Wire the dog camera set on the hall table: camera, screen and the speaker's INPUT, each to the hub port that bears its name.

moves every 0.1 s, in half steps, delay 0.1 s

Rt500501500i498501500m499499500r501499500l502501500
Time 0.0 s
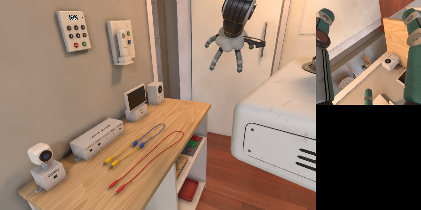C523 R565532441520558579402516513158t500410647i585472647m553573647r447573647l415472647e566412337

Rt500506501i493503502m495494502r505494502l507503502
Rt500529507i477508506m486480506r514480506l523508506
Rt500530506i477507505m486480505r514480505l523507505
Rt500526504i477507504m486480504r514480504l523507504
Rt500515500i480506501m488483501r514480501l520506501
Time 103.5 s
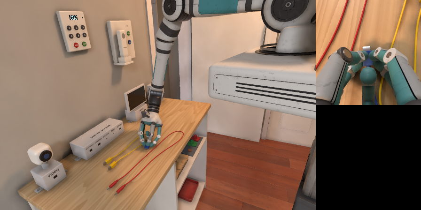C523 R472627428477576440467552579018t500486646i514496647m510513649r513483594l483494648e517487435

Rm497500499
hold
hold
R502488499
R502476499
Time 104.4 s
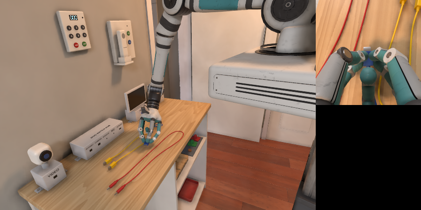C523 R473622428477576440467552579019t500486646i514496647m510514649r513483594l484494647e517481435

hold
hold
R502498499m489484490l516506492
Rm488483488l517506490
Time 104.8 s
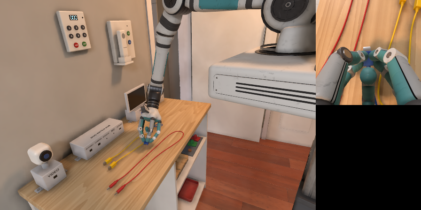C523 R472622428477576439467552578019t500486646i514496647m510514648r513483594l484494647e517482435

Rm488485489
Rm487488490l514509491
hold
Rt500501500
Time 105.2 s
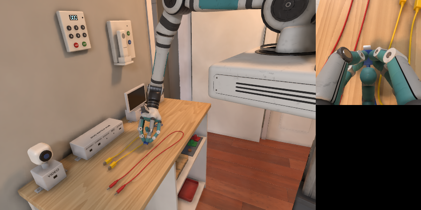C523 R472622428477576439467552578018t500486646i514496647m511510647r513483594l486492646e517481434

Rt500502500
hold
hold
hold
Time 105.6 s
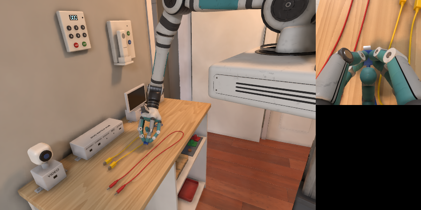C523 R472622428477576439467552578017t500487647i514496647m511511647r513483594l486493646e517482434

R497488514500512500500
R489476528500526500500
R481464543501540502500
R477456552501550504500
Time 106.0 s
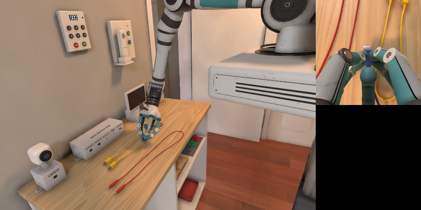C523 R470618432469576443478552582017t500487647i514496647m511511647r513483594l486493646e519479435

R472456561499556504500
R467462566500560502500
R463472571500562502500
R461480573499562504500
